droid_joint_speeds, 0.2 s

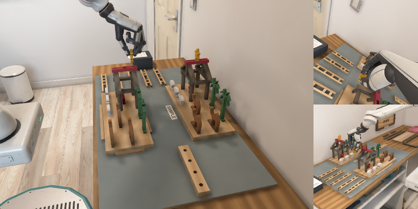R joints -32 4 109 -44 43 43, 590 269 235, 3 1 -100, 100 0 3, 7, tips 22 53 176, 34 83 178, 9 81 178, -14 60 80, -31 60 73. Torso joints 501. Base. Camera 472 -778 630, 18 82 -54, 97 -22 -1

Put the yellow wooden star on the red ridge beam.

[0.29, -0.56, 0.37, 0.31, 0.03, -0.55, 1.00, 0.000, 0.000, 0.000, 0.000, 0.000, 0.000, 0.000, 0.000, 0.000, 0.000, 0.000, 0.000, 0.000, 0.000, 0.000, 0.000, 0.000, 0.000, 0.00]
